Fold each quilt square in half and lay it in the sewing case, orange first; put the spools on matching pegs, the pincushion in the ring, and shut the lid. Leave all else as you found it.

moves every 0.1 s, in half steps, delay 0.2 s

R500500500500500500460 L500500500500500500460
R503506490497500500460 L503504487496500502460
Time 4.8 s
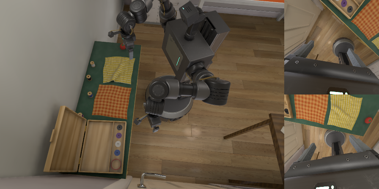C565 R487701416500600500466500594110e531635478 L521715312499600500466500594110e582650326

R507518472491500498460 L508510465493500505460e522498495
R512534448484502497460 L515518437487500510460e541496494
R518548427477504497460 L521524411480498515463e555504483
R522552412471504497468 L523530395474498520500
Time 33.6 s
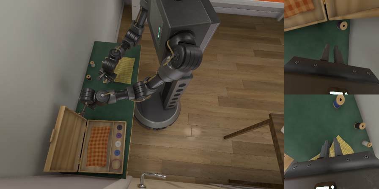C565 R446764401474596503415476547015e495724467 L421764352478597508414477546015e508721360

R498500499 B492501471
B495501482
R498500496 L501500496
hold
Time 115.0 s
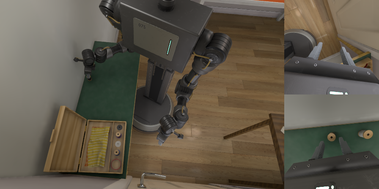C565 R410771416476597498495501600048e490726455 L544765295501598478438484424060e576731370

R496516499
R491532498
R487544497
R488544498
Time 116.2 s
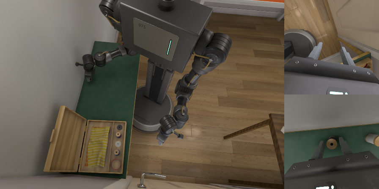C565 R407783416476597499495500600048e491728449 L544765295501598478438484424060e576731370

hold
R501498498
hold
R500496500
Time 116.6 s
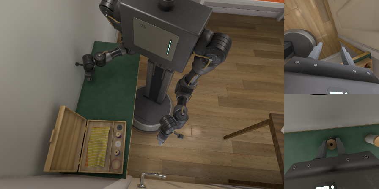C565 R406783416475597499495500600030e490728450 L544765295501598478438484424060e576731370

R500478500500500500493
R500454500500500500504
R504430495
R508420484498498499500e473498530
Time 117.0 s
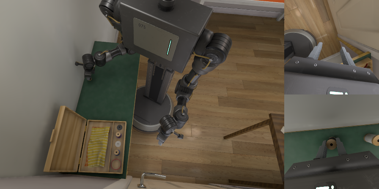C565 R407781416475597499495500600029e489727451 L544765295501598478438484424060e576731370

R519438454498490499500e464498528
R532464420501480498500e452500520
R541486399501474498500e441500516
R544494392498474499500e440504495
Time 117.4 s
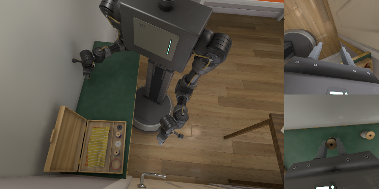C565 R409767410475597498491500600029e484727458 L544765295501598478438484424060e576731370

R550498388498474499500e441508478
R555500388498474499500e444512464
R557500389498474499500e451512450
R559498390498474499500e460512439
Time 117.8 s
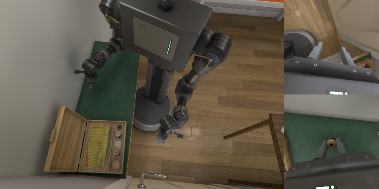C565 R418766389476597494474499596029e470727460 L544765295501598478438484424060e576731370

R561498390498474499500e467512429
R564500393498476499500e475510423
R568500395498476499500e482508418
R571498398498476499500e489506416
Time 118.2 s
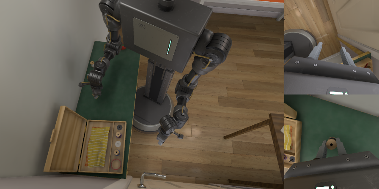C565 R430766368478597490457499590029e460729449 L544765295501598478438484424060e576731370

R575498401498476499500e496504414
R577498403500478500500e501500413
R577498408500478500500e507496415
R582498409498478499500e513494415
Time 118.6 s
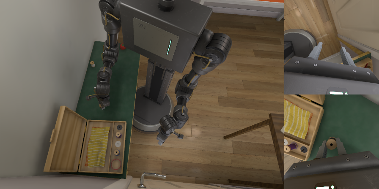C565 R444765348479597486444500583029e457730433 L544765295501598478438484424060e576731370

R585500412498478499500
R585500417500478497500
R582508425501478498500
R569516438500482500500
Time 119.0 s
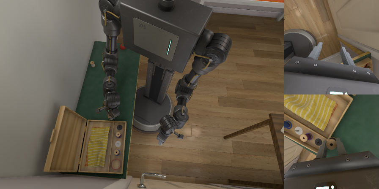C565 R460765330482597483432499573029e458729416 L544765295501598478438484424060e576731370

R544528461
R518536484498496499500
R504528498
hold
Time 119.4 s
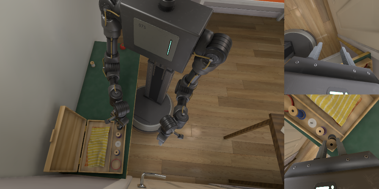C565 R472769319483597482425499566029e461726403 L544765295501598478438484424060e576731370

hold
hold
R500512500
R500524500
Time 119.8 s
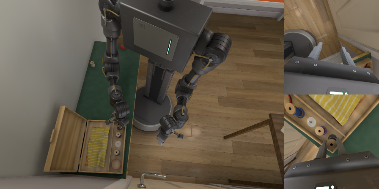C565 R472772319484597482424500566029e460726403 L544765295501598478438484424060e576731370

R499530502
R497528500
R500528500
R500528500500500500510
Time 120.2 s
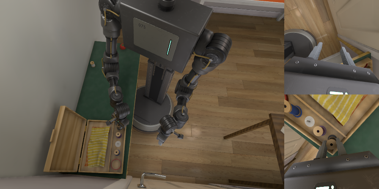C565 R472777319484597482424500566029e459726403 L544765295501598478438484424060e576731370

R500518500500500500507
R500508500
hold
hold
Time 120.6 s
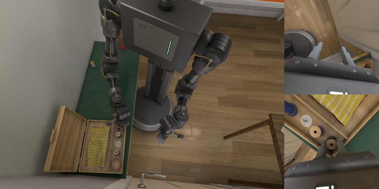C565 R472781319484597482424500566036e458726403 L544765295501598478438484424060e576731370

hold
R500476500
R499454502500500500512
R495436506
R483436517500504500500
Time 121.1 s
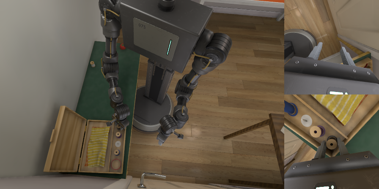C565 R472780319484597482424500566036e458726403 L544765295501598478438484424060e576731370

R460454540500516500500
R438480563502526501500
R421498580502532501500
R418504588502532501500
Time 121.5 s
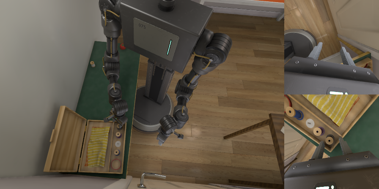C565 R469768322483597482427500568048e460727407 L545765295501598479438484424060e576731370

R419504594502534501500
R424504596502534501500
R428504598502534501500e486502587
R431504601502534501500e490498588
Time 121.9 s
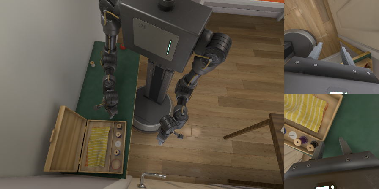C565 R453768339480597487444500583048e455729422 L544765295501598478438484424060e576731370

R434502603502534501500e492494589
R437502606502534501500e492488589
R441504607500534503500e496486590
R446504608500536503500e502482589
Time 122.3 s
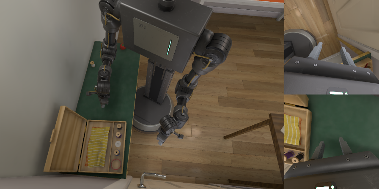C565 R439769359477597493465499594048e453729440 L544765295501598478438484424060e576731370

R450504609500536503500
R452502613502536501500
R458504615502536501500
R462502616500536503500
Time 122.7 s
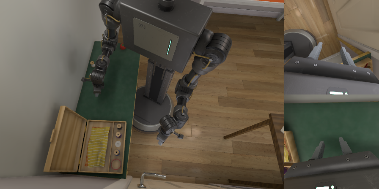C565 R428769381475597499489499599048e454726458 L544765295501598478438484424060e576731370

R465504619502538504500
R468502616502538504500
R472504617500536503500
R476504612499534504500
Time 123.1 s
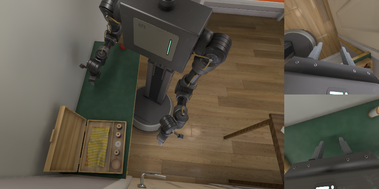C565 R420770404475597505514498599048e461721474 L544765295501598478438484424060e576731370

R482504601501532506500
R486502587502530504500
R489502584502532504500
R489504586502532504500
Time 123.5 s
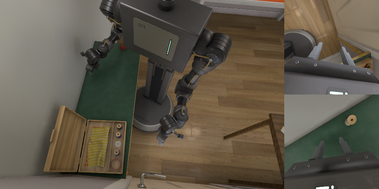C565 R415770427474596511538499593048e475716483 L544765295501598478438484424060e576731370

R490504572502528504500
R494502555502520504500
R497500529
R498502512502504501500
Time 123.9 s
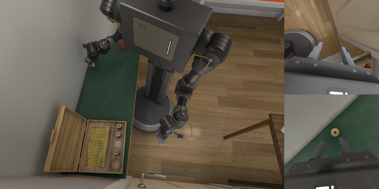C565 R413771443475595517556500583048e487716481 L544765295501598478438484424060e576731370

hold
hold
hold
R496516502
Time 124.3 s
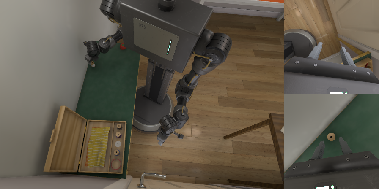C565 R413771447475595519560500580048e488715482 L544765295501598478438484424060e576731370

R491532505
R489544507
R488544508
R489540507
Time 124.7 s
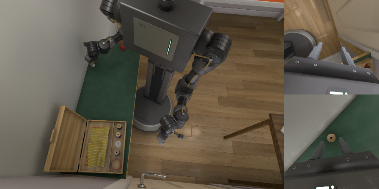C565 R412774447475595519560500580048e490717478 L544765295501598478438484424060e576731370

R492532506
R496520505
hold
R499500502
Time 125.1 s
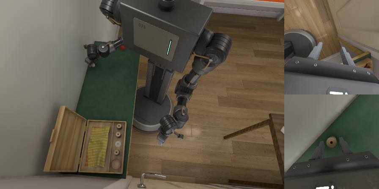C565 R410782449475595519560500580048e494721468 L544765295501598478438484424060e576731370

R499500502500500500477
hold
hold
hold
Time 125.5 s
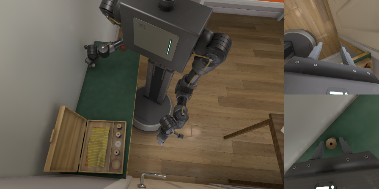C565 R410783449475595519560500580046e494722467 L544765295501598478438484424060e576731370

R500496500
R500476500
R501454498500500500493
R502432494
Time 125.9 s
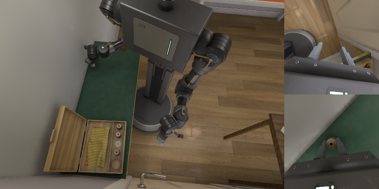C565 R410783449475595519560500580030e494722467 L544765295501598478438484424060e576731370

R503426487500498500500
R504440470498492499500
R505464450500482497504
R506484420500472497500
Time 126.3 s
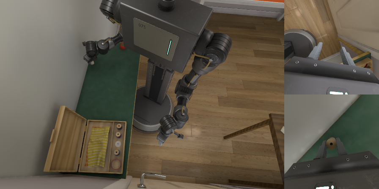C565 R410771448474595519560500580030e489717478 L544765295501598478438484424060e576731370

R507492397500464497500
R511498380500462497500
R513498376500462497500
R514500375498462499500
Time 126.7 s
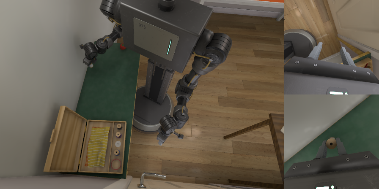C565 R411767434473595515545499589030e477716483 L544765295501598478438484424060e576731370

R517500375497462497500
R520498377498462499500
R525498378498464499500
R526498379498464499500
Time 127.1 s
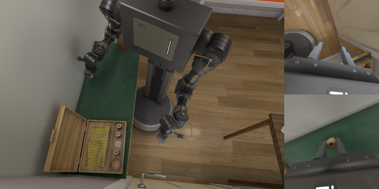C565 R414766410471595508521499598030e461719477 L544765295501598478438484424060e576731370

R529500379498466499500
R532498382498466499500
R535498384500466500500
R540498385500466500500
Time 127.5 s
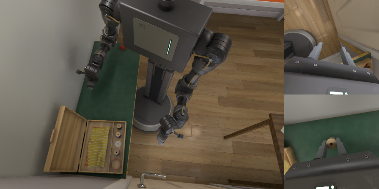C565 R419766386470595500496499600030e452725461 L544765295501598478438484424060e576731370

R541498386500468500500
R544498386498468499500
R547498389498468499500
R551498390497468500500
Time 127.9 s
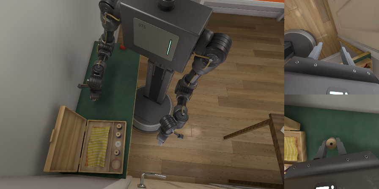C565 R426766363471595494474498596030e448728442 L544765295501598478438484424060e576731370

R554498392497468500500
R558498395498468499500
R560498394498470499500
R563498397498470499500
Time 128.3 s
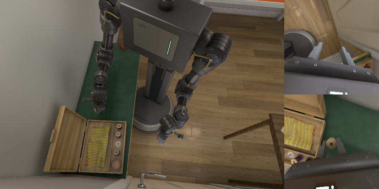C565 R436766341473595487453499588030e448728424 L544765295501598478438484424060e576731370

R567498399497470500500
R570498402499468502500
R571498403500470500500
R576496404498470499500
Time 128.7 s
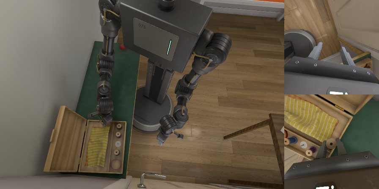C565 R448766320476595481436500577030e451726406 L544765295501598478438484424060e576731370

R577498408498470499500
R571506419498472499500
R561518431498476499500
R538530456498484499500
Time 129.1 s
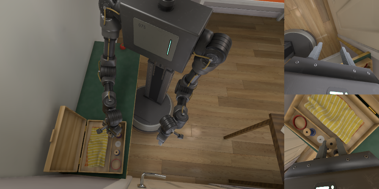C565 R463765301481595476421499561030e457720389 L544765295501598478438484424060e576731370

R518536481
R503526497
hold
hold
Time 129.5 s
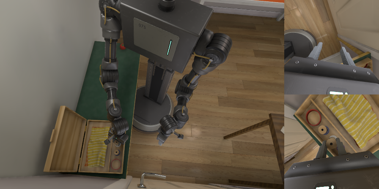C565 R472770290484595474414500552030e461715380 L544765295501598478438484424060e576731370

hold
hold
R497512503
R499524504e491498498
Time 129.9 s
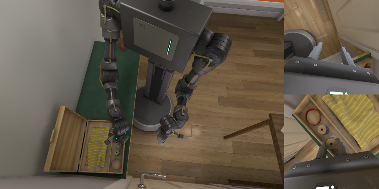C565 R472772291484595473414500552030e460715380 L544765295501598478438484424060e576731370

R499530504
R499530502
R500530500
R501528498500500500510
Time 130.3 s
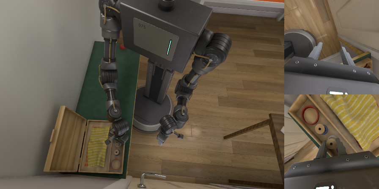C565 R471776291484595473414500552030e459715380 L544765295501598478438484424060e576731370

R500518500500500500506
hold
hold
hold
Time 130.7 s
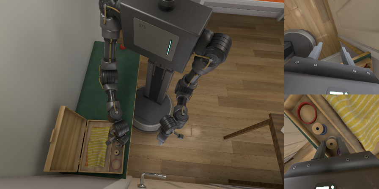C565 R471781291484595473414500552037e460715379 L544765295501598478438484424060e576731370

hold
R500480500
R502458501
R501434508
R497426523499500502500
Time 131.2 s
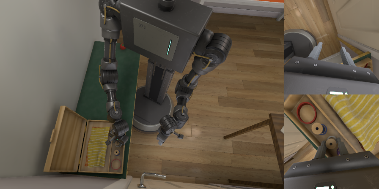C565 R471780291484595473414500552036e459715379 L544765295501598478438484424060e576731370

R490438554497498503500
R484462583497498503500
R481482603495498503500
R478490609490498502500
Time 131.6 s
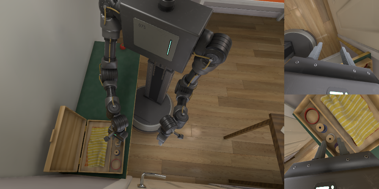C565 R471767296484595472414500551036e459718385 L544765295501598479438484424060e576731370

R481496611489498504500
R484500608492498504500
R486504610495498503500
R487506611500498503500
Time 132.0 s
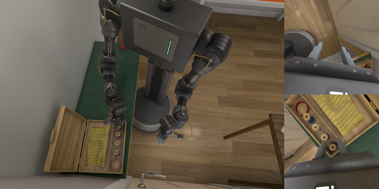C565 R467764317482592466413501550036e452726407 L544765295501598478438484424060e576731370

R488506609506498502500
R489504599514500501500
R492504579514500501500
R497504554513500500500
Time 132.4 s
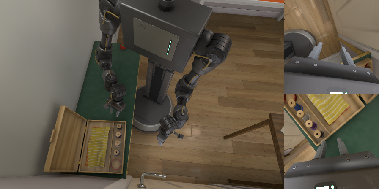C565 R464764338481592465413500548036e445728427 L544765295501598478438484424060e576731370

R498502527e520504519
hold
R500500500502500501500
hold
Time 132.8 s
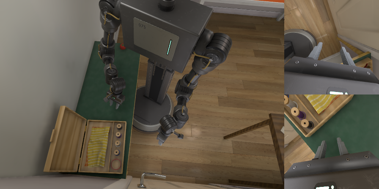C565 R463765351481594473412496548036e450729437 L544765295501598478438484424060e576731370

R500500500
B499500496
B495500484
B489500467
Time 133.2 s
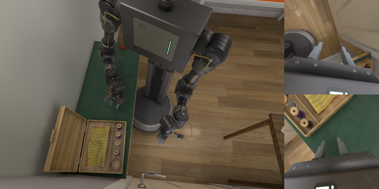C565 R463765350480594473413495548036e450729436 L544765295501598478438484424060e576731370

L497498503 B483501451
R499498507 B479501438
B478501433
R500500503500502500500 B478501433
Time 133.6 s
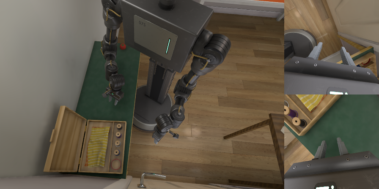C565 R460765360478594475417495556036e454729447 L536766298499598479431484429060e574731370

R500500497 B479501436
B482501446
B486501459
R501500498 B492500477
